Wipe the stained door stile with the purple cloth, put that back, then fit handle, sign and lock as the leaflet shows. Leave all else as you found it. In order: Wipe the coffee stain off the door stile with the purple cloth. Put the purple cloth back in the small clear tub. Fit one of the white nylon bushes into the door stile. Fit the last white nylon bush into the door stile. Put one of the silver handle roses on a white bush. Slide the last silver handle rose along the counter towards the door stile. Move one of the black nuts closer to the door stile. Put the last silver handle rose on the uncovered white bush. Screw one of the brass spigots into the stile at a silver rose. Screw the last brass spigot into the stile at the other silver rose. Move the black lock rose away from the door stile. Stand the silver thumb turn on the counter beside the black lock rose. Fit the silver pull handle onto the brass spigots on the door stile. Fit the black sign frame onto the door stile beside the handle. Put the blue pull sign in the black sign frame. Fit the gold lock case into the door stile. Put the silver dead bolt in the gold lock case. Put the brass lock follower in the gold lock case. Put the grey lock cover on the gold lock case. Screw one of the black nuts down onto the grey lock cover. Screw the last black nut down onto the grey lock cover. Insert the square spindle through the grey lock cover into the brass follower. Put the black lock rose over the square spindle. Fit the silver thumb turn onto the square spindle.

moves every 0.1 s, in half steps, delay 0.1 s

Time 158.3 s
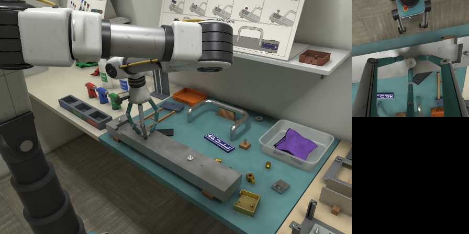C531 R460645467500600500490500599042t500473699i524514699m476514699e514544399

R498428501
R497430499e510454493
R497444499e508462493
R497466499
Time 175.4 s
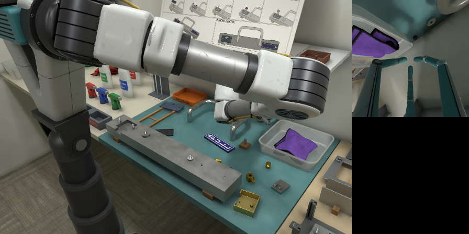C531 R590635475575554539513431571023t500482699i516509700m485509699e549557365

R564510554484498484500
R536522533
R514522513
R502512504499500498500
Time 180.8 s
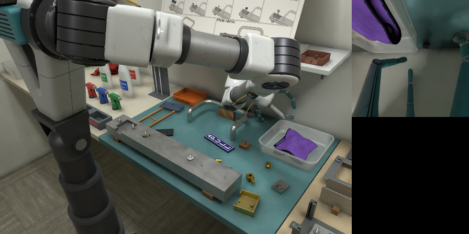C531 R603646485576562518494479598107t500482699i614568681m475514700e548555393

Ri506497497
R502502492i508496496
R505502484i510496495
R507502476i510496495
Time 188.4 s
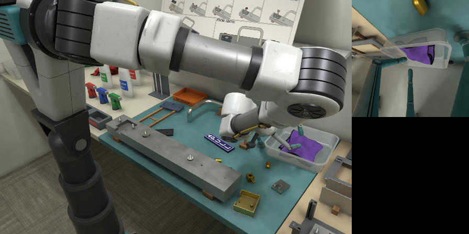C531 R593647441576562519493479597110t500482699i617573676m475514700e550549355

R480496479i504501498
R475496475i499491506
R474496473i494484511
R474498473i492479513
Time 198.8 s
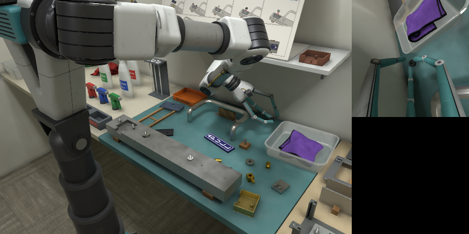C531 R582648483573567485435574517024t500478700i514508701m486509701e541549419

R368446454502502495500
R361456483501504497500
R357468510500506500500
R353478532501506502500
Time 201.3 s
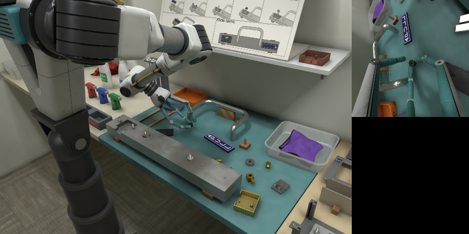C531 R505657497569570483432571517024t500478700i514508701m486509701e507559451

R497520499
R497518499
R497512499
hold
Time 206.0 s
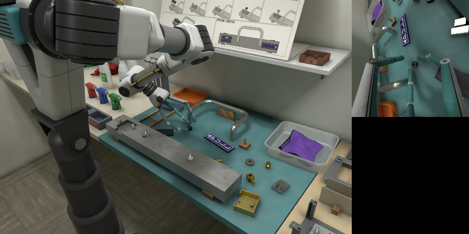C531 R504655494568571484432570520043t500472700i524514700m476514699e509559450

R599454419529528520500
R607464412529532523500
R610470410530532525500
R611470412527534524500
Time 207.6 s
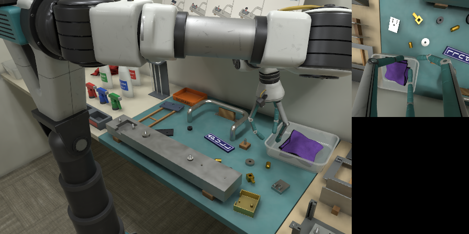C531 R575637436508600498462505592043t500472700i525514700m475514699e552533353

R564482449505524518500
R537488471
hold
R503494496500502500500
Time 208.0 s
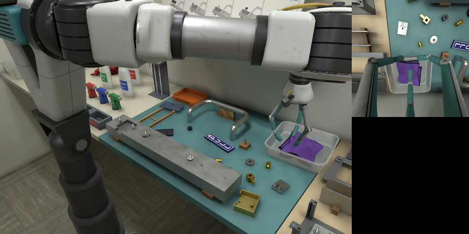C531 R583636430500600500472500596043t500472700i525514700m475514699e551531349

R497496499
hold
hold
B497502500
B490511500
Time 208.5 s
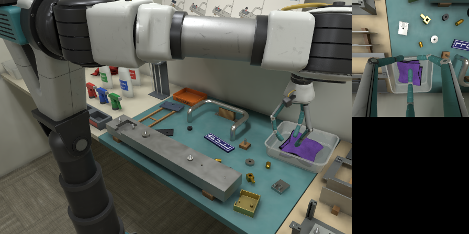C531 R583635430500600500472500596043t500472700i525514700m475514699e551531349

B480523500
B470535500
B464542500
B463544500
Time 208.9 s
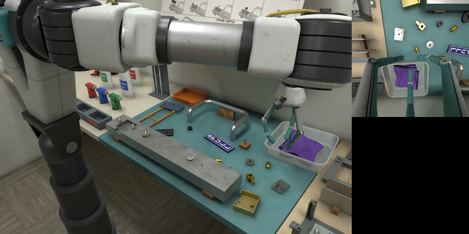C531 R570636429500600500472499596043t500472700i525514700m475514699e534531349

B465539500
B471531501
B480520501
B491508500
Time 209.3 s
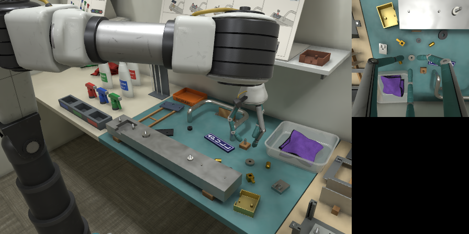C531 R547634431501600500472500596043t500472700i525514700m475514699e515531350

hold
hold
hold
hold
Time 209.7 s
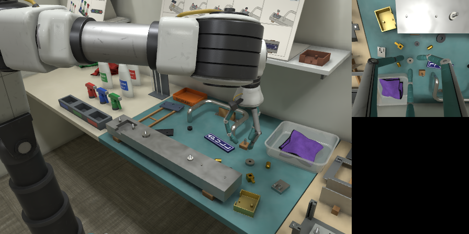C531 R548636429500600500472500596043t500472700i525514700m475514699e515531349

hold
hold
hold
hold
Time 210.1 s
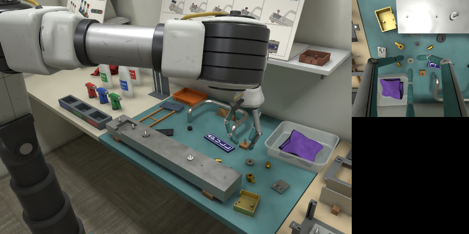C531 R547636430500600500472500596043t500472700i525514700m475514699e515531349

hold
hold
hold
hold
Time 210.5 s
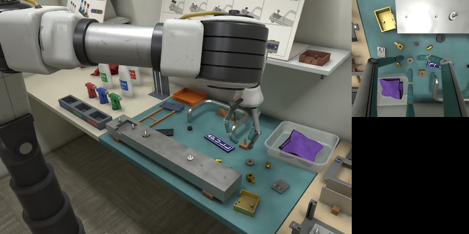C531 R547635430500600500472500596043t500472700i525514700m475514699e515531349

hold
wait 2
R503500505500508500500
R509510513500520500500
R522544527500538500500
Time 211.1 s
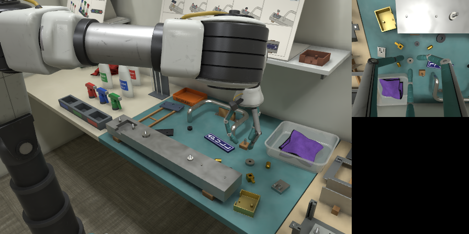C531 R547636430500600500474500597043t500472700i525514700m475514699e515532350

R534580536500552500500
R531598536499548498500
R524594528499538498500
R513568516501522497500
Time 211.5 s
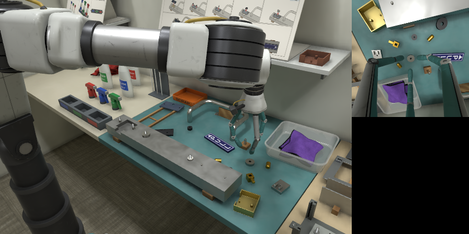C531 R552648436500600500499500600043t500472700i524514700m475514699e517538361

R503542505
R499520503502504499500
R497508499
hold
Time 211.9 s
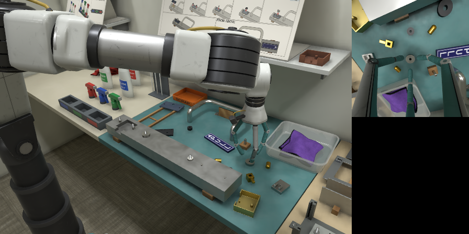C531 R553656437500600500506500600043t500472700i524514700m475514699e517541363

hold
hold
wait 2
R495496503e501496506
hold
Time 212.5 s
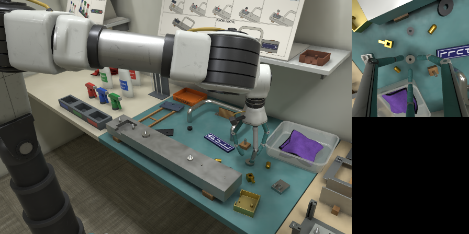C531 R554656437500600500507500600043t500472700i524514700m475514699e517541364

hold
hold
hold
R496512497
R498528496
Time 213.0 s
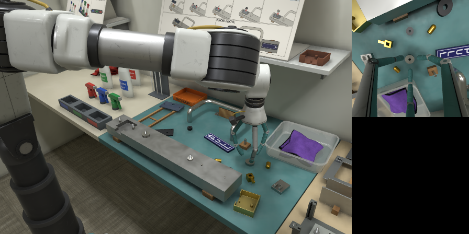C531 R553656437500600500507500600043t500472700i524514700m475514699e517540364

R498540496
R498538501
R496526502499500498500
hold
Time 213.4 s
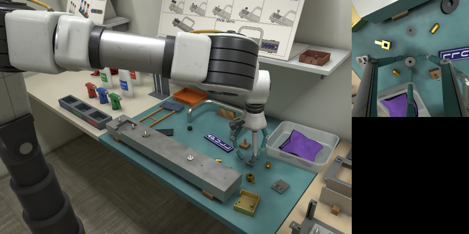C531 R553662437500600500507500600043t500472700i524514700m475514699e517543366

hold
hold
R497502499t500503499i498499500m502499500
R497500499t500509500i493496500m507496500
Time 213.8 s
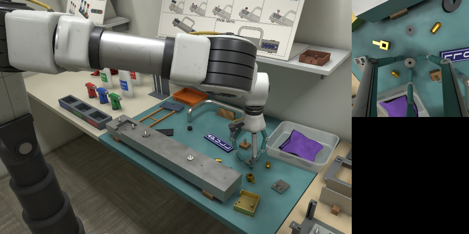C531 R553663437500600500507500600043t500472700i524514699m476514699e517544366

Rt500512500i490495500m510495500
Rt500510500i490495500m510495500
Rt500501500i500501500m499500500
Rt500505498i494497498m506496498
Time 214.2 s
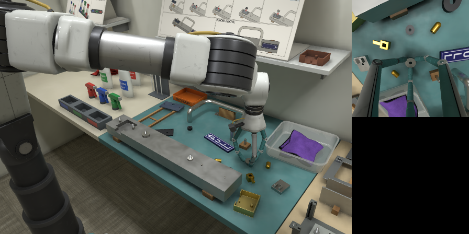C531 R553663437500600500507500600027t500482700i518510700m482511700e517544366

Rt500510496i487493495m513492495
Rt500514495i482490493m518489493
Ri484491494m519489493
R496498497t500512496m517490494
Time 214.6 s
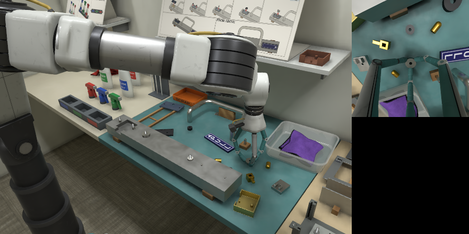C531 R554663437501600500507500600025t500483699i516509698m482511699e517544366

hold
R495496498
R487480498
R472460495
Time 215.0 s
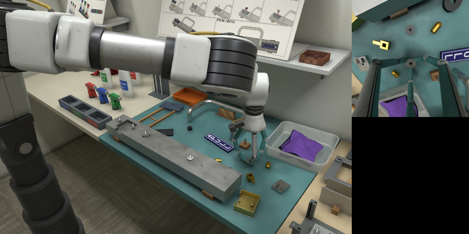C531 R553663437500600500507500600024t500484698i517509698m482511699e517544366

R441440491t500511497i484493495m517489494
R406430485
R380428481e493468433
R368428479e490468432
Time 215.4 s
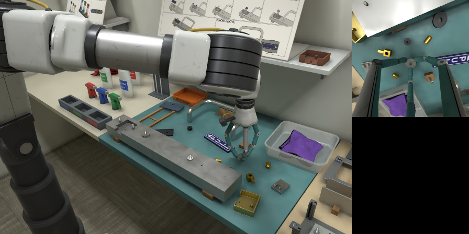C531 R541653435501600500507500600024t500484699i516509698m482511699e516539357

R363432479i484494495e489472438
R363434479e488476445
R362434477
R368436479
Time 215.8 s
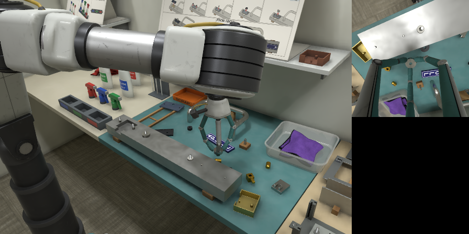C531 R519642432501600500507500600025t500484699i516510698m481510699e514534347

R380454481
R403476485
R436500492
R466512496m519490493
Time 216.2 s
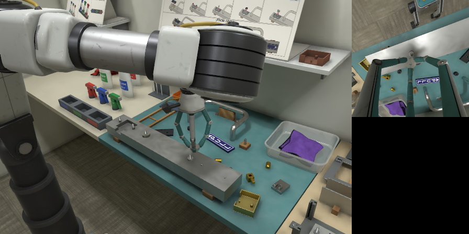C531 R502637429501600500507500600024t500484699i515510698m481510699e513534344

R487512498
hold
hold
hold
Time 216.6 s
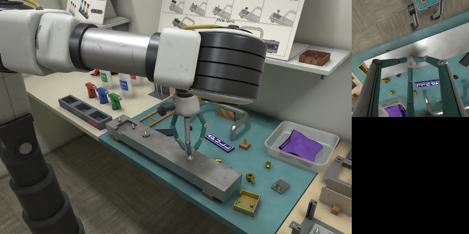C531 R501639429500600500507500600024t500484699i516510698m481510699e513535344

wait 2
R495498498
Rt499510497m520491493
R494500497
R495504498
R496512500
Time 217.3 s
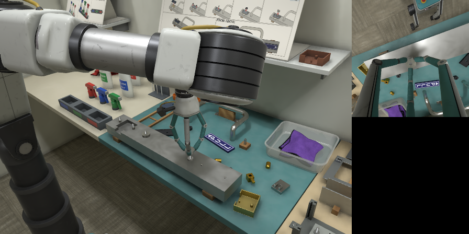C531 R501639428500600500507500600025t500484699i516510699m482511699e513535344

R497520499
R497526499
R497528499
R497528499
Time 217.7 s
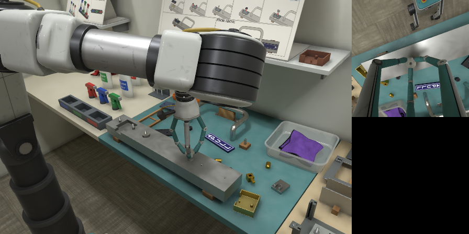C531 R501643428500600499507501600025t500484699i516510699m482511699e513537345

R498528501
hold
R497508499
R497500499
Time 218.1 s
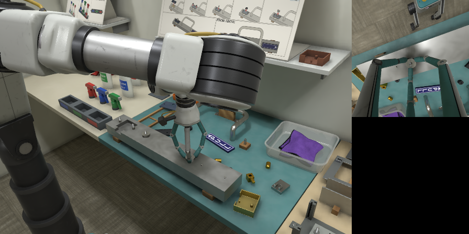C531 R501647428500600500506500600024t500484699i516510699m482511699e513538346

hold
hold
Rt500505499i492497498m510495497
R497498499t500501500i500500501m500500501
Rt500499500i501500500m499501500
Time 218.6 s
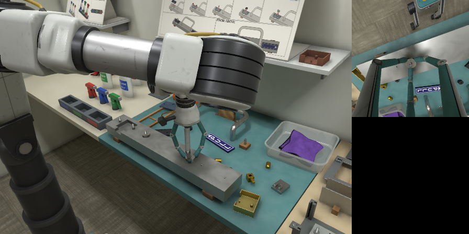C531 R501647428500600500507500600025t500483699i517510699m482511699e513538346

Rt500499500i501501500m499501500
Rt500498499i501501499m498501499
Rt500497500i502502500m498501500
Rt500492500i506504500m494503500
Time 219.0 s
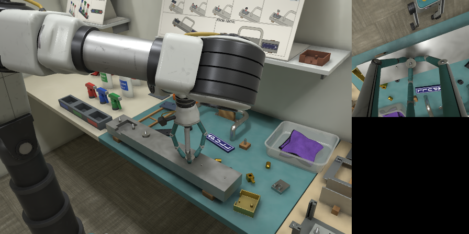C531 R501647428500600500507500600029t500481699i518511699m480512699e513538346

Ri507504501m493503501
R496496502t500495501i508504501m493503501
R496490502m495502501
R497474499t500499500i504502500
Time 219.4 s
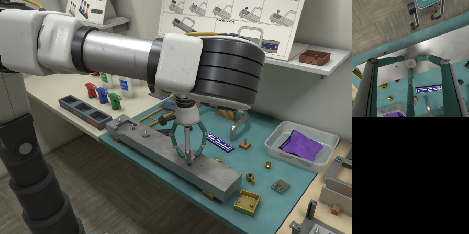C531 R501646428500600500507500600044t500473699i524514699m474515699e513538346

R498454501i499499500m501499500
R510428506498502501500i497498500m504498500
R526412518496504500500e505464504
R559426536489508501500i498499500
